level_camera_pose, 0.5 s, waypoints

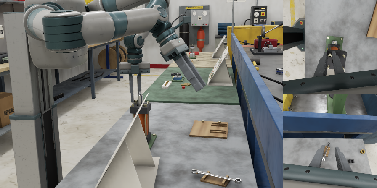R 180 229 1063, 54 82 -21, -36 0 -93, 38. L -34 369 1451, 0 100 0, 100 0 3, 18. Base. Camera 561, -1 23 97, 100 3 0
R545557516554582479464500407038 L491592613500600500600500503018 B500500500

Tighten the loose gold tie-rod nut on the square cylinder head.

L491592613499600500537500593018
